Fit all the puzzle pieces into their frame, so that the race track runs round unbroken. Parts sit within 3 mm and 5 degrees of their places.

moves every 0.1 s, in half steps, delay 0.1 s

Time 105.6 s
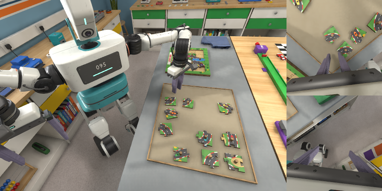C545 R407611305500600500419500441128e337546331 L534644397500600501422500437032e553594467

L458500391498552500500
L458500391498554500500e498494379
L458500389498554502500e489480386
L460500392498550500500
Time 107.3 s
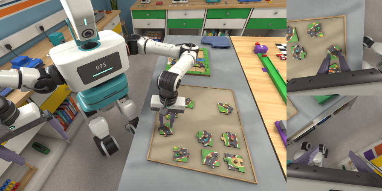C545 R407611305500600500419500441128e337546331 L515647345500600500402500518032e547594411

L500530502
L500520500498500500468
L500510500
hold
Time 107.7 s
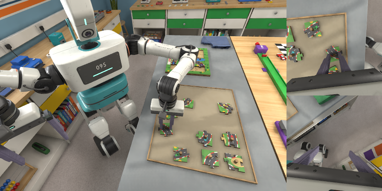C545 R407611305500600500419500441128e337546331 L514652345500600500402500518032e548597411

hold
L500500500
hold
L500498500
L500486500
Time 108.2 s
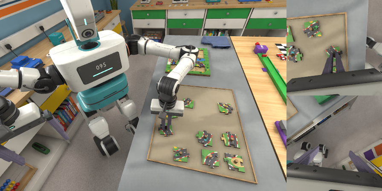C545 R407611305500600500419500441128e337546331 L514653345500600499402500518010e548597412

L500472500
L505464511500494500500
L509464523502484502500
L516470545502470502500e519480541
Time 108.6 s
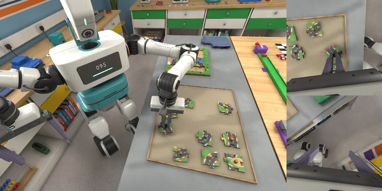C545 R407611304500600500419500441128e337546331 L514649345500600499402500517010e548594412

L525478566500454500500e525470568
L533486587500440500500e528478591
L538492604502430500500e524490606
L542496609502426500500
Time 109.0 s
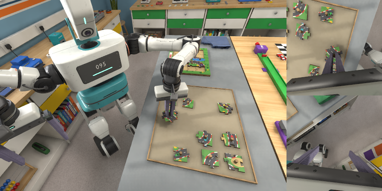C545 R407611305500600500419500441128e337545331 L520642360500600499402500482010e553590427

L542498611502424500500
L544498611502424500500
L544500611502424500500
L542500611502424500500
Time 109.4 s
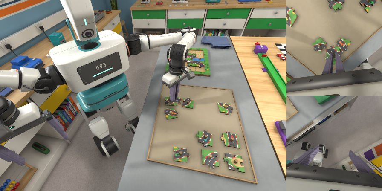C545 R407611305500600500419500442128e337546331 L528642381500600499423499437010e555590454

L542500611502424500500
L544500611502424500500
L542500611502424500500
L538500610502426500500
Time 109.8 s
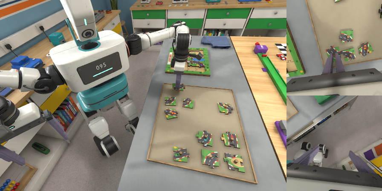C545 R407611305500600500419500441128e337546331 L539642409500600499479499402010e546591483

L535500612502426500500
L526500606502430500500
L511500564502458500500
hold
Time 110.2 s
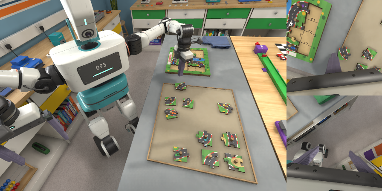C545 R407611305500600500419500441128e337546331 L546642434500600499535499406000e528592505

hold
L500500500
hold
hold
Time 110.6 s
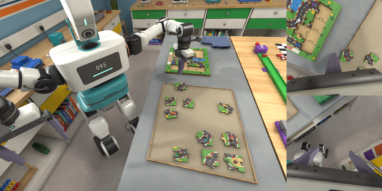C545 R407611304500600500419500441128e337546331 L547642436500600500540500408000e526592506

L498502488500512500532
L498504471500524500500
L496508455500538500500
L493510445500546500500
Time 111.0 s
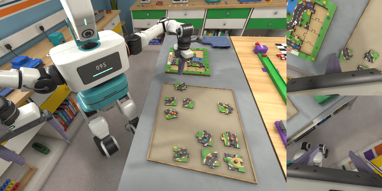C545 R407611305500600500419500441128e337546331 L546642433500600500531500405000e529592504

L495510447500544500500
L496508455500538500500
L496506469500528500500
L497504479498518500500
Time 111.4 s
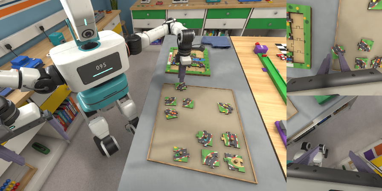C545 R407611304500600500419500441128e337546331 L545644422500600501499501400032e538591495

L500504488498510500500
L501502494500506500500
hold
hold
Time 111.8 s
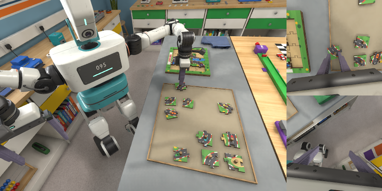C545 R407611305500600500419500441128e337546331 L545645419500600500489500401032e540592492

hold
L500518498
L501536494
L501532496
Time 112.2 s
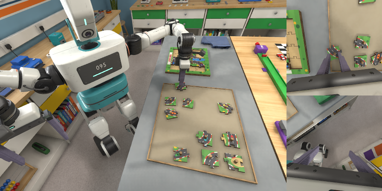C545 R407611305500600500419500441128e337546331 L545648418500600500489500401032e540592492

L498520498498500500500
L500510500
hold
hold
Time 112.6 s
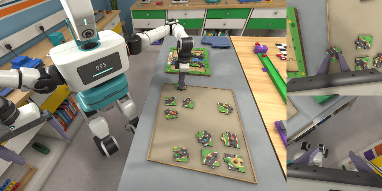C545 R407611305500600500419500441128e337546331 L545652418500600500489500401032e539592493

L500500500500500500468
hold
hold
hold
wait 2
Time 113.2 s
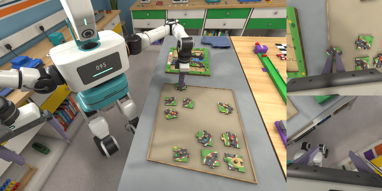C545 R407611305500600500419500441128e337546331 L545652418500600500489500401011e539592493

L500500500
L500488500
L500476498
L500480498
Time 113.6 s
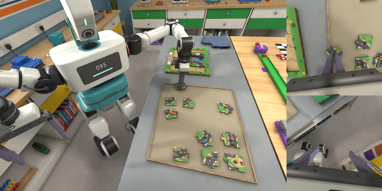C545 R407611305500600500419500441128e337546331 L545651418500600500489500401010e539592493

hold
hold
hold
L501484510500494500500
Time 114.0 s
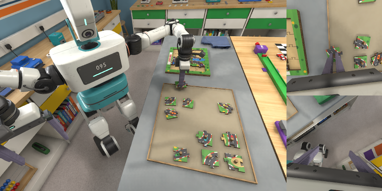C545 R407611305500600500419500441128e337546331 L545648418500600500489500401010e540592492

L501470522500484500500
L503470539500472500500
L507478555502458500500
L510486576502444500500e446506557
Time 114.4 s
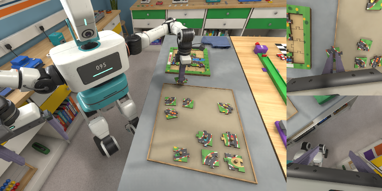C545 R407611304500600500419500441128e337546331 L546643424500600499505499400010e537591496

L510494588500436500500e429508565
L505500594500432500500e414498565
L501500595502430500500e407478560
L495500594502430500500e402464549
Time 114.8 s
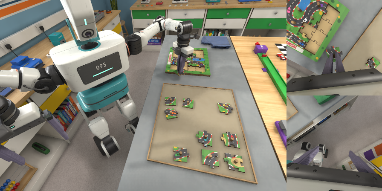C545 R407611305500600500419500441128e337546331 L547642444500600499553499415010e521591510

L492500592500432500500e400470541
L487504581500440500500e411488530
L487510567502448500500
L489506549502462500500
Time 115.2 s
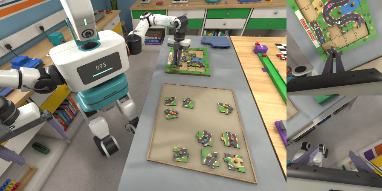C545 R407611305500600500419500441128e337546331 L545642461500600499585499447010e499586520

L493504535500474500500
L495520520500486500500
L499536508502494500500
L500532502
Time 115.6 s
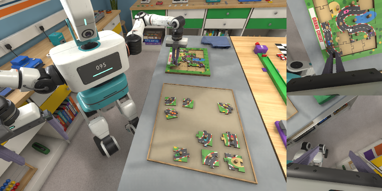C545 R407611305500600500419500441128e337546331 L544646470500600500594500467010e490586522

L500518500500500500500
L500506500
hold
hold
hold
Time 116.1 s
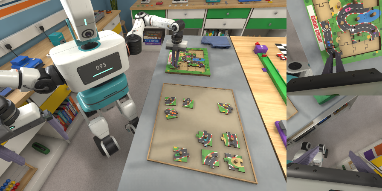C545 R407611305500600500419500441128e337546331 L544649470500600500595500467010e489586522

hold
L502502500500502500500
L502502502500504500500
L500506502500504500500e498508502
L500510500
L500512500
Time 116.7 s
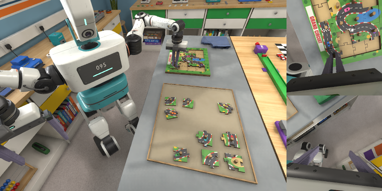C545 R407611304500600500419500441128e337546331 L544650470500600500594500466010e489587522

L500514500
L500510500
hold
hold
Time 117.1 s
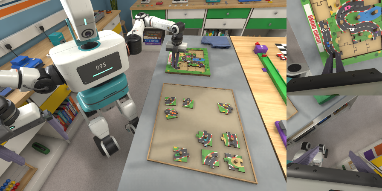C545 R407611304500600500419500441128e337546331 L544652470500600500594500465010e489587522

L500502500500500500522
hold
hold
hold
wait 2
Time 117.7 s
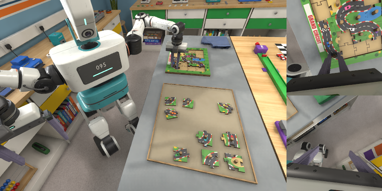C545 R407611305500600500419500441128e337546331 L544653470500600500594500465032e489587522

L500492500
L500480500
L501466492500504500500
L505454476500512500500
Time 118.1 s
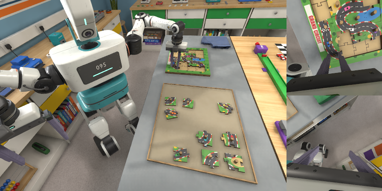C545 R407611305500600500419500441128e337546331 L544651470500600500594500465032e489586522

L511464451500522500500e554498489
L514490425500534500500e582504479
L515502403500546502500e603506468
L511500386500554500500e618508451
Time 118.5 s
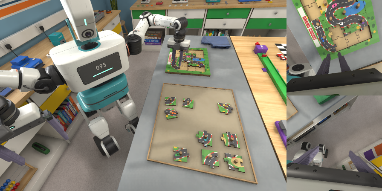C545 R407611305500600500419500441128e337546331 L546644460500600500586500450032e501586519

L503498377500558500500
L491498374498558500500
L476500376498558500500
L464500378498558500500
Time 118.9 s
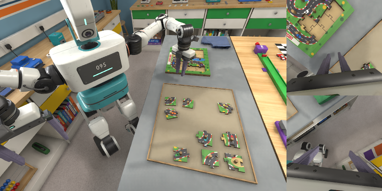C545 R407611304500600500419500441128e337546331 L546644433500600500557500418032e528588505

L456500381498558500500
L447500386498558500500
L445502396500554502500
L450506410500548502500e541514389
